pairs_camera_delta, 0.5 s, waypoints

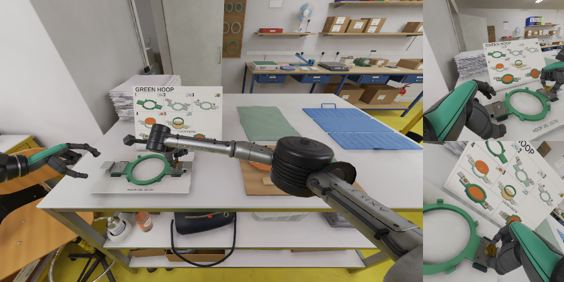R -144 83 596, 0 79 62, 9 -61 79, 12, tips 15 28 124, 16 65 125, 7 45 63, -10 43 56, -22 42 51. L -412 78 504, 57 49 66, 1 80 -60, 66, tips 15 -6 124, 24 -87 125, 6 -87 126, -10 -41 66, -21 -39 60. Base. Head 0 38. Camera 496, 0 -78 -62

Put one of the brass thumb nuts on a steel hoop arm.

R: position x=+1 y=+6 z=+7 grip=-12 thumb thumb_x=+1 thumb_y=+15 thumb_z=-4 index index_x=+2 index_y=-15 index_z=-5 middle middle_x=+0 middle_y=+0 middle_z=+0 ring ring_x=+0 ring_y=+0 ring_z=+0 little little_x=+0 little_y=+0 little_z=+0 | L: position x=+0 y=+0 z=+0 grip=+1 thumb thumb_x=+0 thumb_y=+0 thumb_z=+0 index index_x=+0 index_y=-1 index_z=+0 middle middle_x=+0 middle_y=+0 middle_z=+0 ring ring_x=+0 ring_y=+0 ring_z=-1 little little_x=+0 little_y=+0 little_z=+0
